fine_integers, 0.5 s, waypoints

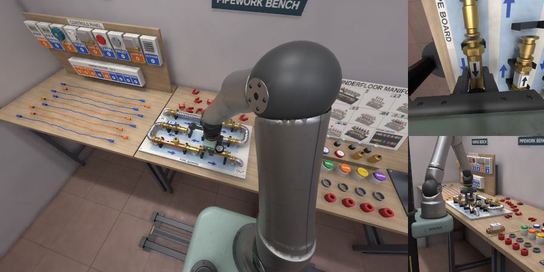R 372 235 83, 0 -5 -100, 100 0 0, 25. Base. Camera 3 170 708, 57 16 -81, 27 -96 0
37199,23545,8341,22004,21940,-478,2533,0,0,0

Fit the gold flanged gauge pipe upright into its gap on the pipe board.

37208,23773,7423,22224,22146,-59,1533,3,-28,-1
